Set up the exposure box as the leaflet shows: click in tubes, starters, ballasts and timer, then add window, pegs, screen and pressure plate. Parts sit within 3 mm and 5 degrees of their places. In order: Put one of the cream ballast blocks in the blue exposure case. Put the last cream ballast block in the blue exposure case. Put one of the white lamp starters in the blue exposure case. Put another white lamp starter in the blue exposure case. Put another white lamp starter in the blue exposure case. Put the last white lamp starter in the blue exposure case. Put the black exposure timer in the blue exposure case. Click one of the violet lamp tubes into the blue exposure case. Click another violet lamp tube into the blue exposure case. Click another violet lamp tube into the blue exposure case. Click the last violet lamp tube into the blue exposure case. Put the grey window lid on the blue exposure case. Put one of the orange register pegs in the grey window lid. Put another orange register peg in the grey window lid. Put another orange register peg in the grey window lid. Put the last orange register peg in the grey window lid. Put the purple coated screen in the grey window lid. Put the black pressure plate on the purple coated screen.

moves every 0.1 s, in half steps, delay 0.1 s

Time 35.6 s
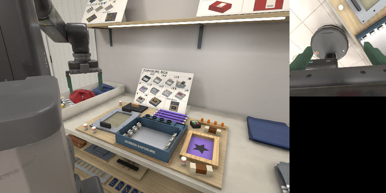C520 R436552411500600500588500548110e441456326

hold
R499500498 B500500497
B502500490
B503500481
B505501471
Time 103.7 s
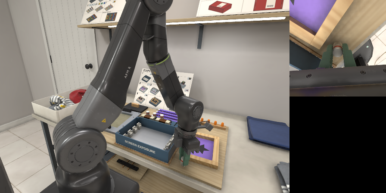C520 R539614373500600500527500404020e502471368

hold
R497500499500500500492
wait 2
R498490501
R497476504
R497452520
R497432540
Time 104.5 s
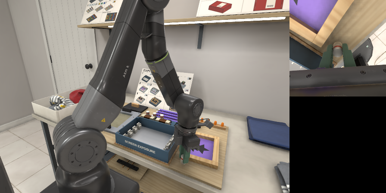C520 R539609375500600500527500404020e497468366

R494424563
R493430582
R494452597
R495472606
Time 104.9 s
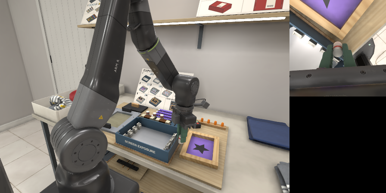C520 R538595392500600500527500404020e486464366

R492488610
R493496611
R493500611
R493500611
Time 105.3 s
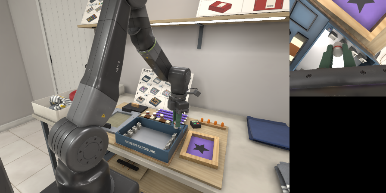C520 R537593416500600499527499404020e486468377

R493500611
R494500609
R493506598
R493516582
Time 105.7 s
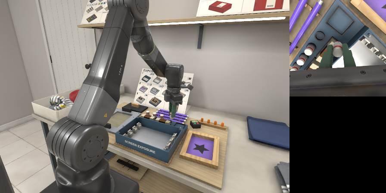C520 R536594439500600499527499404020e487474390

R495532553
R498544526
R500536509
R500522500
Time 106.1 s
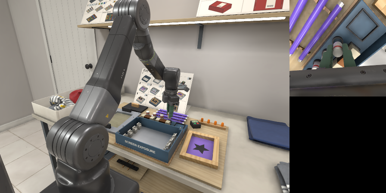C520 R535602447500600500527500404020e489480397

R499510498
hold
R499498498
hold
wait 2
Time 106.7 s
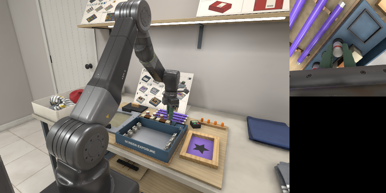C520 R535603447500600500527500404020e489481398

hold
R498498497
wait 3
R501502497
R501508497
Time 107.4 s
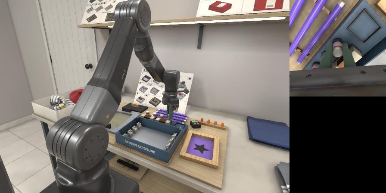C520 R535603447500600500527500404020e489480398

R499512498
R497512499
R499512498
R499514498
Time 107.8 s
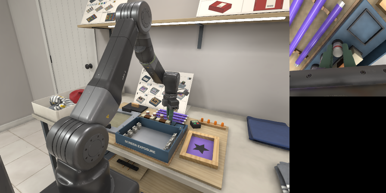C520 R535606447500600500527500404020e490482399

R499516498
R499522498
R499526498
R501528497
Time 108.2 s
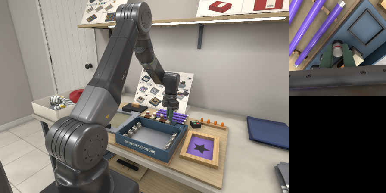C520 R535607447500600500527500404020e490482400

hold
hold
R499516498
R499506498
R501500497
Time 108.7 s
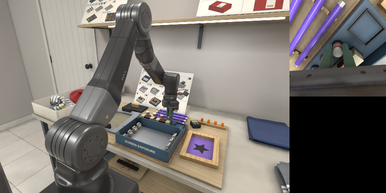C520 R535607447500600500527500404020e490482399

R501496497
R501494497
hold
hold
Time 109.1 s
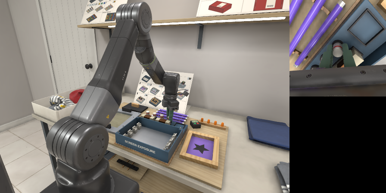C520 R535607447500600500527500404020e490482399

R501496497500500500510
R501498497
hold
hold
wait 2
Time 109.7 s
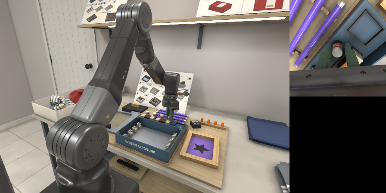C520 R536606446500600500527500404030e490482399

R497500499
hold
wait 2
R499490498
R501478497
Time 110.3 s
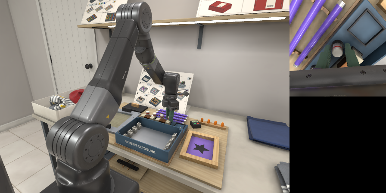C520 R535606446500600500527500404030e490482399

R503462498
R512456500500502500531
R532464500500504500500
R556482501500504500500
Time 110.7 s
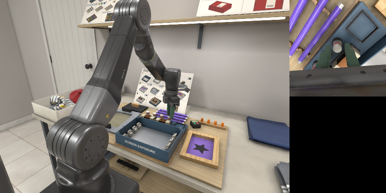C520 R537599447500600500526500403030e490479396

R581496501500506500500
R594502500500510500500
R598514500500510500500
R595526502500510500500
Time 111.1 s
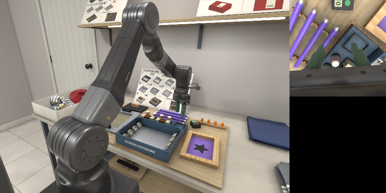C520 R555598447500600500520500402061e501486398

R583538502500508500500
R569544501501506497500
R546534500501504497500
R522518499
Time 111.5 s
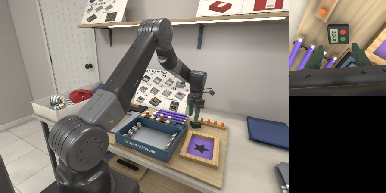C520 R572607447500600500515500401061e511497401

R506506499
hold
R498498501
hold
R497498499500502500500
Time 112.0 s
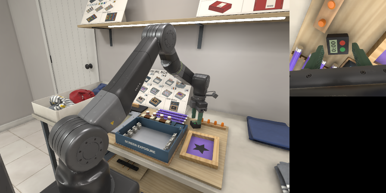C520 R574608448500600500515500401061e512498402

R496500497500504500500
R496504497500506500500
R498516497500506500500
R499530498500504500500
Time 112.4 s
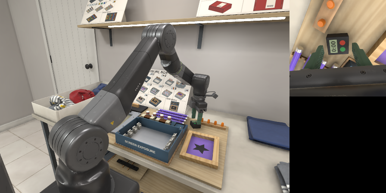C520 R574609447500600500511500401061e512498402

R499528498
R497520499
hold
hold
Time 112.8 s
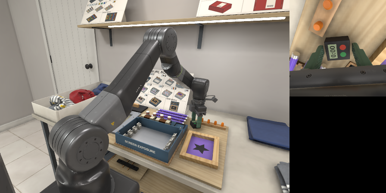C520 R574615447500600500510500401061e514501403

R499498498500500500480
hold
hold
R497498499
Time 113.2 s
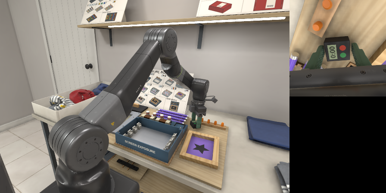C520 R574615447500600500510500401049e514501403

hold
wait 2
R497490499
R496478497500502500500
R493456495500506500500
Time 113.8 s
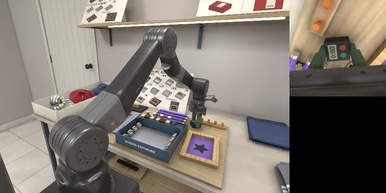C520 R574613447500600500510500400049e513500403

R486438492500512500500
R472438486500520500500
R459452479500528500500
R446472473500534500500
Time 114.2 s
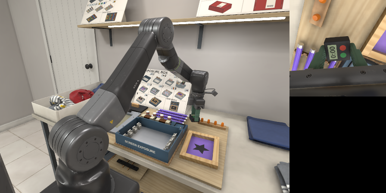C520 R568601444500600500495500400049e507490398

R440488470500536500500
R434496468500536500500
R436498467500536500500
R442498470500534500500
